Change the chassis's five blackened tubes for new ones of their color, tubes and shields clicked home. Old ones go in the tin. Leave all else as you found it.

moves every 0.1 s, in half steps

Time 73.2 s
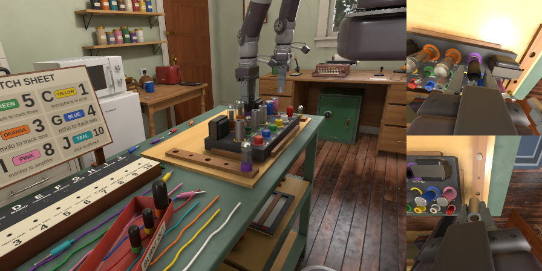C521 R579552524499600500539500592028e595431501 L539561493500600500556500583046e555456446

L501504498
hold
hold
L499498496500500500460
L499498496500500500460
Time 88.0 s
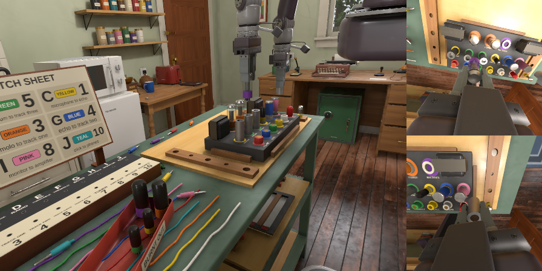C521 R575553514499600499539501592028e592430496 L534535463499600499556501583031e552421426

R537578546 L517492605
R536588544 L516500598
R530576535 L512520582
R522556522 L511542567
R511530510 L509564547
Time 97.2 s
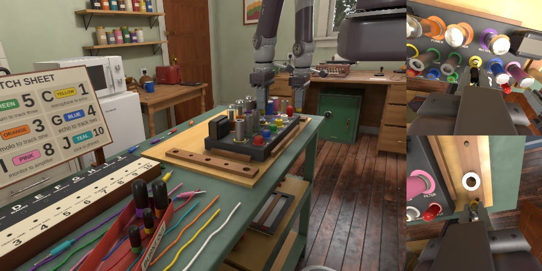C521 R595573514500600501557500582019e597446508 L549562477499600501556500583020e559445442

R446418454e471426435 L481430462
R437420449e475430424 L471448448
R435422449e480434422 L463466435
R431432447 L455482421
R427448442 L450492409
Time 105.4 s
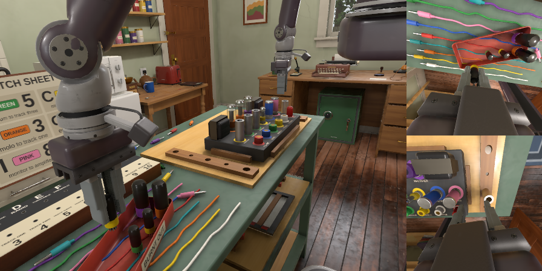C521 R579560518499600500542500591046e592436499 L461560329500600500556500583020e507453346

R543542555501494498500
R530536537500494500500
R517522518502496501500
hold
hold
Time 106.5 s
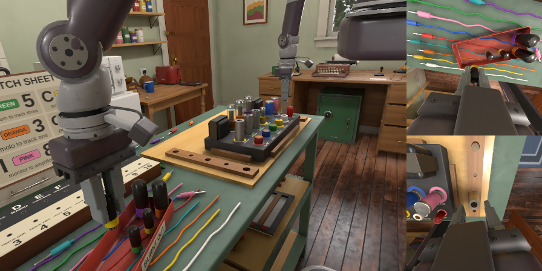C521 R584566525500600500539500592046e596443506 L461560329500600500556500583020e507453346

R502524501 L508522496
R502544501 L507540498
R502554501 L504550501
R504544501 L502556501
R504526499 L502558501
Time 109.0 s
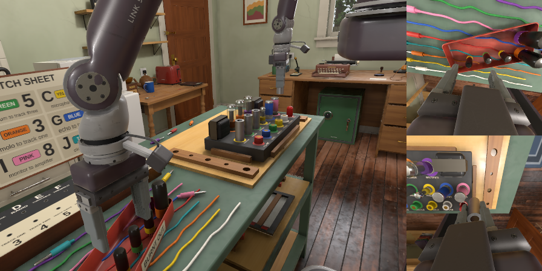C521 R573550511500600501539499592028e591429494 L465568333499600500556501583086e507459347

R455476439 L549454573501500498521
R448488430 L555460582
R444496422 L558462585
R443498418 L558462585
R445506420 L557462587
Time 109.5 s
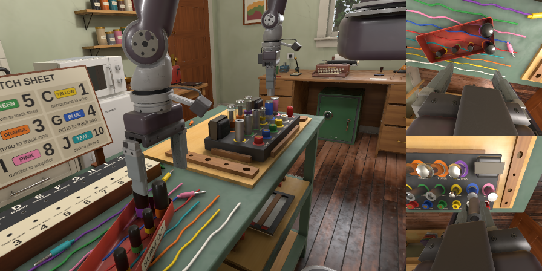C521 R558548491501600501539499592028e582426479 L479558355499600500556501583094e510440359

R447512425 L559462587
R458520442 L559462587
R473522461 L559462587
R489516482 L559462587
R497504495 L559462587
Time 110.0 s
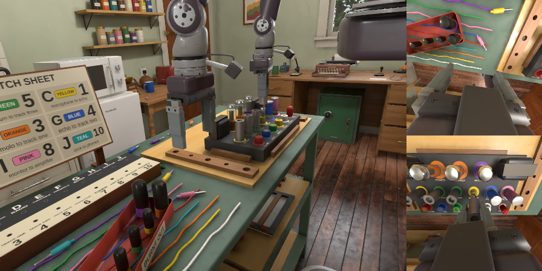C521 R550552480500600500539500592028e574431471 L494548378499600499556501583094e518427375

L557462587
L557464582
L547472567
L532480549
L516488527
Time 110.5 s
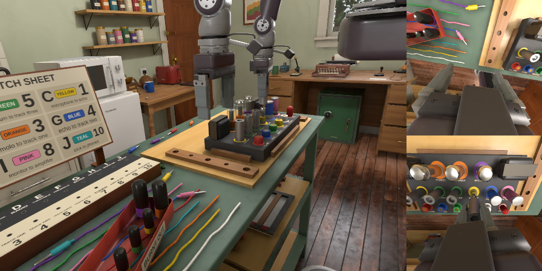C521 R550552480500600500539500592028e574431471 L506541395499600499556501583094e528419388

hold
hold
hold
hold
R503510499
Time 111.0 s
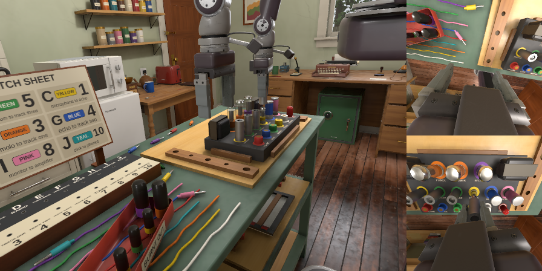C521 R549552480500600500539500592028e574431471 L506541395500600500556500583094e528418388

R503524499
R502540501
R502552501
R503554499
R504552499
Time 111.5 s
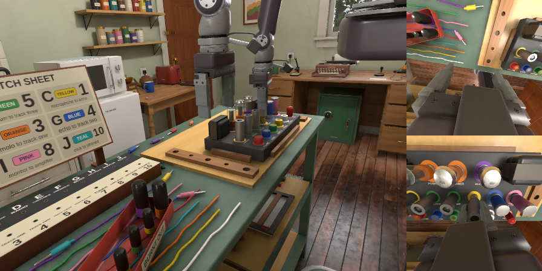C521 R549565480500600500539500592028e570441472 L506541395500600500556500583094e528418388

R503544499 L504498499
R503538499
R502530501
R504524501
R504524499
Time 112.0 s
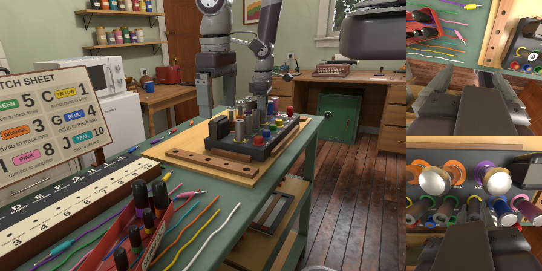C521 R549571480500600500539500592028e568448473 L506541395500600500556500583094e528418388

hold
hold
hold
R504510499
R504498501
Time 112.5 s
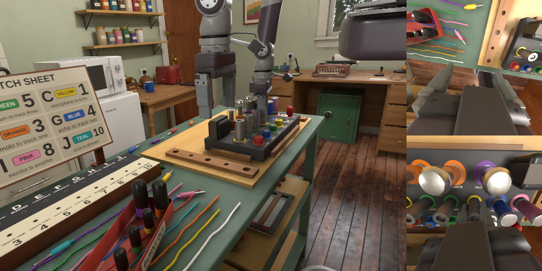C521 R549571480500600500539500592028e568448473 L506541395500600500556500583094e528418388

R502494501
hold
hold
hold
R502494501500500500514
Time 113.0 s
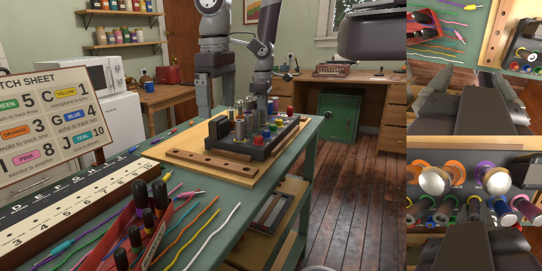C521 R549571480500600500539500592028e568447473 L506541395500600500556500583094e528418388

hold
hold
R504498499
R504496499
R503480499
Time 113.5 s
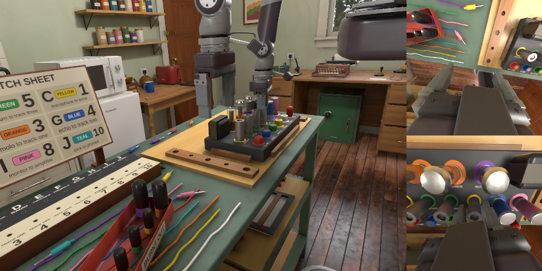C521 R549570480500600500539500592042e568446473 L506541395500600500556500583094e528418388

R502460501
R502440501
R506426500500500500540
R518426502500500500540
R534434505500500500540
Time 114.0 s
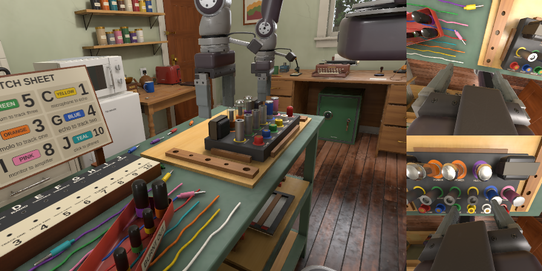C521 R552553480499600500539500592087e574432471 L506541395500600500556500583094e528418388

R552440507500500500516
R560442510
R552454509
R538468506
R522484503
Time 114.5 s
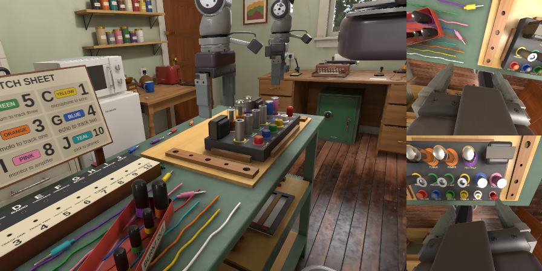C521 R563541482499600500539500592094e585419471 L506541395500600500556500583094e528418388

hold
R503500499
hold
hold
hold
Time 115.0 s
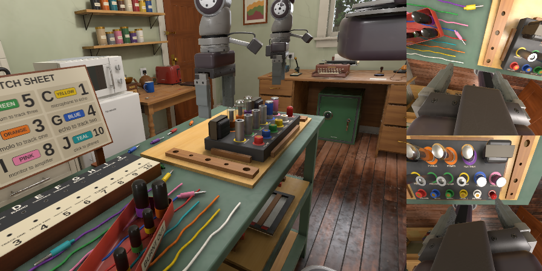C521 R564541482499600500539500592094e586418471 L506541395500600500556500583094e528418388

hold
hold
hold
hold
hold
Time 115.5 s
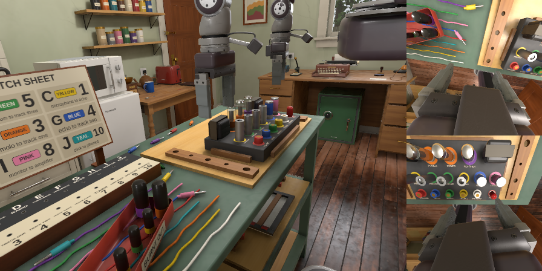C521 R564541482499600500539500592094e586419471 L506541395500600500556500583094e528418388

done
